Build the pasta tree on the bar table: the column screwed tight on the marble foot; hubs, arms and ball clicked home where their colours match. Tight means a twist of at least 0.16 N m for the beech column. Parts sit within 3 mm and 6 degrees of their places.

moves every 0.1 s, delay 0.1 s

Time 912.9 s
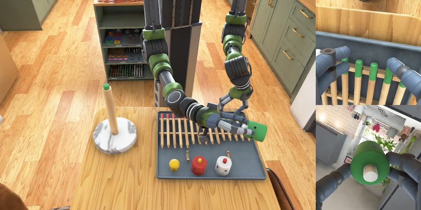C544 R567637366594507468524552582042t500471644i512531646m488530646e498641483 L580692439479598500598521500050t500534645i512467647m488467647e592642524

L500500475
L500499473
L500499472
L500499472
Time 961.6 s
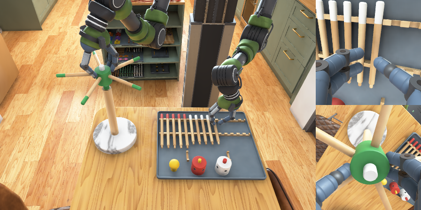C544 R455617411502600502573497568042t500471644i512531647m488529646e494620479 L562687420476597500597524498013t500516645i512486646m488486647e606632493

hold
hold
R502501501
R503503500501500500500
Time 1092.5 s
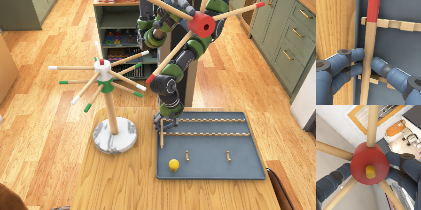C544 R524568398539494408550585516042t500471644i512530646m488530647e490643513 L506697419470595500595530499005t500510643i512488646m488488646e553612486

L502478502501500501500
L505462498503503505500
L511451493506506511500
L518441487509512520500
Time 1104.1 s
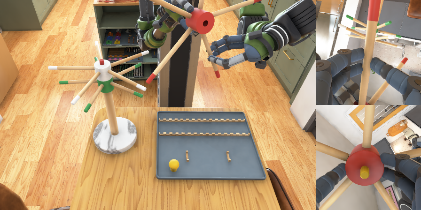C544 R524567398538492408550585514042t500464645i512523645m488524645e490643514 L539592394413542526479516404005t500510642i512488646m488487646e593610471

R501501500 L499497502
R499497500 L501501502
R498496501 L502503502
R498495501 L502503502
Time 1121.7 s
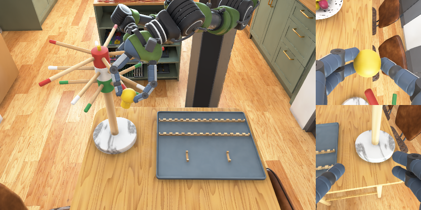C544 R472648466489555417401496510065t500458645i512541646m488541647e521645570 L481594360469569435406466509026t500522644i512480646m488479646e567587460

R502500501 L464468563500511485500
L467475568502511485500
L469479572504511486500
R501499501500500500500 L472483573505510486500
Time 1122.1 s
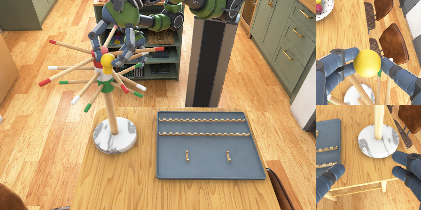C544 R473649467491557419401500511065t500458645i512541646m488541647e520645570 L469582380472573437404482521026t500522644i512480646m488479646e557582466

L474487572505509487500
L479492564504508488500
L484500552503506491500
L491506535502504494500
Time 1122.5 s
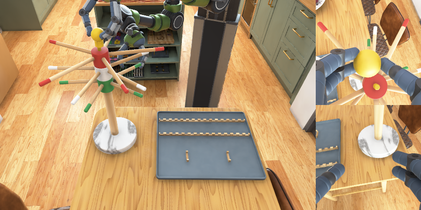C544 R472649467491557419401500511065t500458645i512541646m488541647e520645570 L459578403477579444405495531026t500522644i512480646m488479646e549578474

L497509519t500472487m500524490
L500508508501501498500
hold
hold
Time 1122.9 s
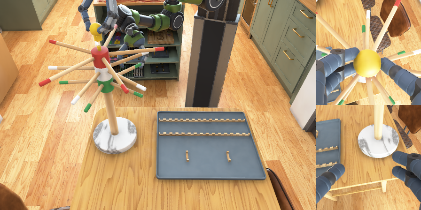C544 R472649467491557419401500511065t500458645i512541646m488541647e520645570 L456580412480582446406500535026t500522644i512480646m488479646e546579478

hold
L502499502
hold
R502499501
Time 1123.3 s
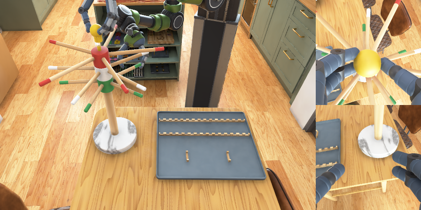C544 R472649467491557419401500511065t500458645i512541646m488541647e520645570 L456581412480582446406500535026t500522644i512480646m488479646e546579478

hold
R503499500 L503500500
R503499499 L504500500
hold
hold
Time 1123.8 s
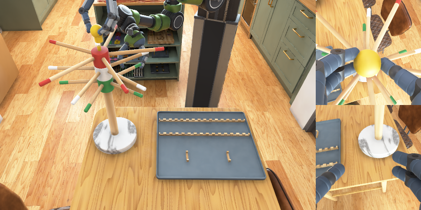C544 R473649466491557419401500511065t500458645i512541646m488541647e520645570 L457581412480582446406500535026t500522644i512480646m488479646e546579478

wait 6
L501500501500500502500
L500501500501500503500
L500503500502500504500
L500503499
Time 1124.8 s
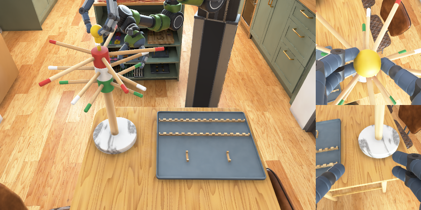C544 R473649466491557419401500511065t500458645i512541646m488541647e520645570 L457582412479582446406499535026t500522644i512480646m488479646e547580478

L501506500501500503500
L502509500
L502512501
L502513501
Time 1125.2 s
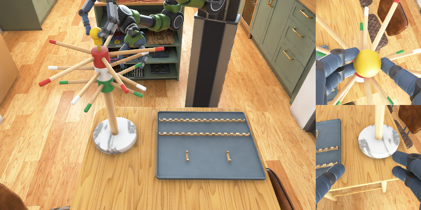C544 R473649466491557419401500511065t500458645i512541646m488541647e520645570 L456583412476582448406495535026t500522644i512480646m488479646e548582477

L502515501
L502516501
L502516501
L502514501
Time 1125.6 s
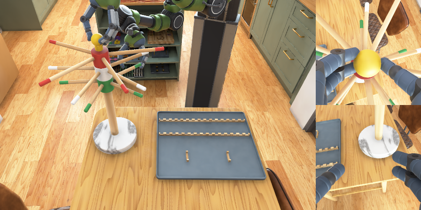C544 R473649466491557419401500511065t500458645i512541646m488541647e520645570 L456588412476582448406495535026t500522644i512480646m488479646e549585478

hold
L501513500
L501507500t500471486m500522491
L501502500
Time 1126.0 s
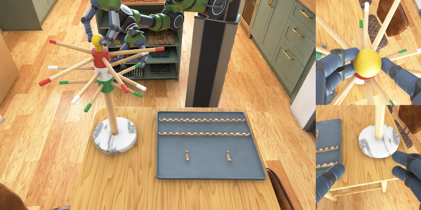C544 R473649467491557419401500511065t500458645i512541646m488541647e520644570 L456589412475581447406494535025t500522644i512480646m488479646e549586478

L501498500
L501495500
L502495501
hold
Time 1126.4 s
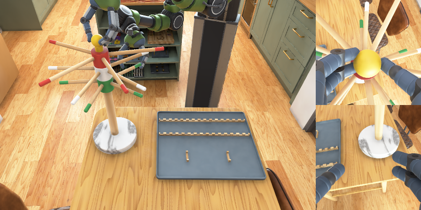C544 R473649466491557419401500511065t500458645i512541646m488541647e520645569 L456589412476582448406495535025t500522644i512480646m488479646e549585478

hold
L502497502t500478491i500518494m500518494
L502498502t500492497i500506498m500506498
Lt500501500i500499500m500499500
L502497502t500502500i500498500m500498500
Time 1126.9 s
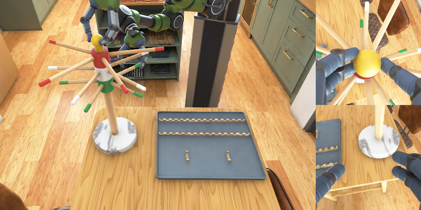C544 R473649466491557419401500511065t500458645i512541646m488541647e520645570 L456588412476582448406495535026t500523644i512480646m488478646e549585478

L503495503t500503500i500498500m500498500
L504493505t500504500i500497500m500497500
L505488507t500510501i500489500m500490500
L507484510t500504501i500494500m500494500
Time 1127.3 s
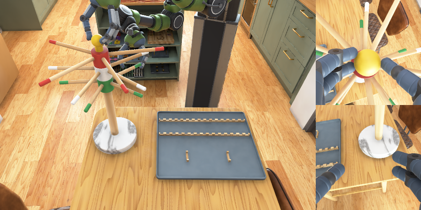C544 R473649466491557419401500511065t500458645i512541646m488541647e520644570 L456587412476582448406495535033t500526644i512477646m488475647e549585478

L515477518501500499500t500510501i500488500m500489500
L527473527t500512500i500487500m500488500
L542473538
L555478546501500499500t500507500i500493500
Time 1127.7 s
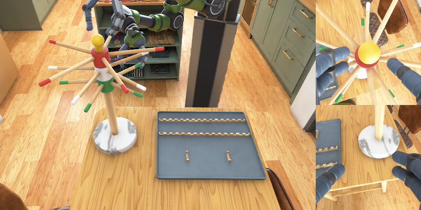C544 R473649466491557419401500511065t500458645i512541646m488541647e520645570 L460581417476582448406495535057t500537645i512464647m488463647e548586479

L563483550
L563487549500500499500
L553491541
L540494531500499500500
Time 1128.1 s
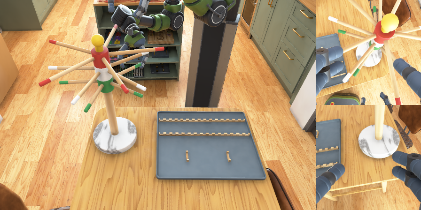C544 R473649466491557419401500511065t500458645i512541646m488541647e520645570 L478574432476582448407495535069t500544645i512458647m488457647e552598483

L524497518500499500500
hold
hold
hold
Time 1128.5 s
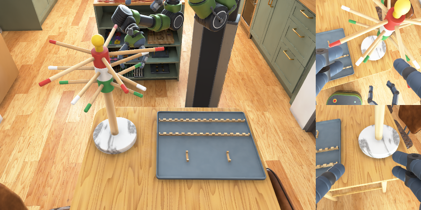C544 R473649466491557419401500511065t500458645i512541646m488541647e520645570 L488573440476582448406495535070t500544645i512457647m488457647e555603486

hold
hold
hold
hold
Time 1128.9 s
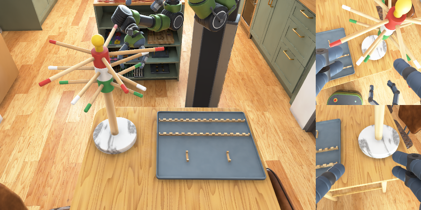C544 R473649466491557419401500511065t500458645i512541646m488541647e520645570 L488573440477582448406495535070t500544645i512457647m488457647e555603486

L502499501
hold
hold
hold
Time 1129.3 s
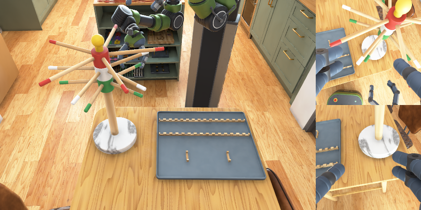C544 R473649466491557419401500511065t500458645i512541646m488541647e520645570 L488573440477582448406495535070t500544645i512457647m488457647e555603486

done
